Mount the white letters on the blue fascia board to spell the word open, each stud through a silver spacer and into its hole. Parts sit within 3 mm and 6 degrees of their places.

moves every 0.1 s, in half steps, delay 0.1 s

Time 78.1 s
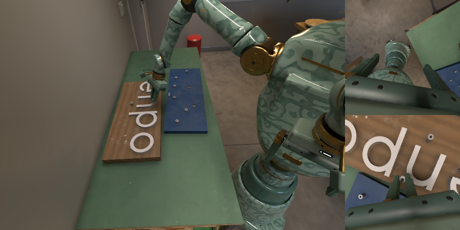C547 R472651424469592477440500580014e522537432 L564592289499600500425499566110e622534247

R611502506501486497500
R613502505500488500500
R611504506500488500500
R612504507502488499500
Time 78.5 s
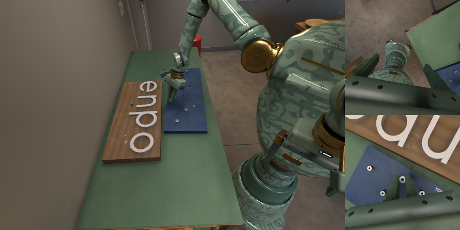C547 R496652425471592475434500575014e539535443 L564592289499600500425499566110e623534247

R612504507501488497500
R609504504501488497500
R590514504502490499500
R564524504500494500500
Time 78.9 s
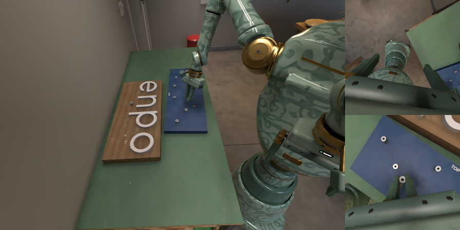C547 R519654426473593473428499569014e556536450 L564592289499600501425499566110e623534247

R535526505499496498500
R514524504
R503516503
hold
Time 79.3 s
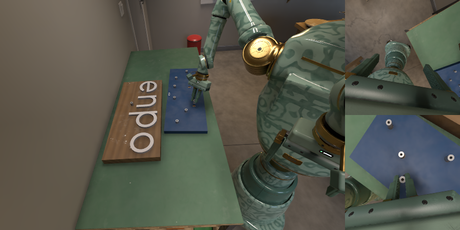C547 R523659426475593472427500568014e558541453 L564592289499600500425499566110e623534247

hold
R500498500
hold
R500502500499500498500
R498510501494500494500
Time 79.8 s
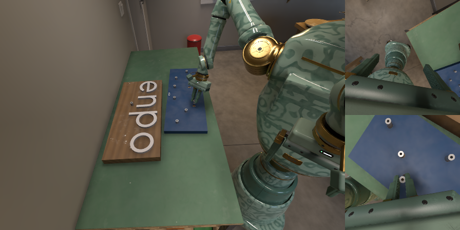C547 R524659426475593472427500568014e558541453 L564592289499600500425499566110e623534247

R496516499488500489500
R497518499488500489500
R498514501492500490500
R500512500
